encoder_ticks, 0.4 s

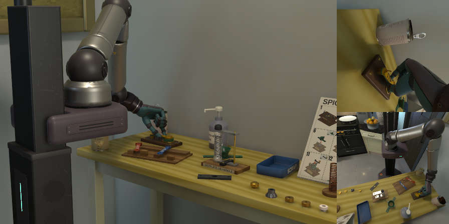R joints -41 61 8 95 89 -57 -82, 512 236 809, 15 -61 -78, 98 17 6, 6, tips 15 30 125, 16 58 126, 7 45 64, -10 42 57, -22 41 52. Torso joints 702. Base. Camera -663 -1308 1281, 60 77 -19, 79 -62 0
1587,2738,2141,3125,3064,1396,1121,6,15,30,125,16,58,126,7,45,64,-10,42,57,-22,41,52,702,0,0,2048

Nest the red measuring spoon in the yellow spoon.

1596,2669,2152,3165,3076,1396,1082,16,15,25,124,15,69,125,7,43,69,-10,41,61,-21,39,55,702,0,0,2048
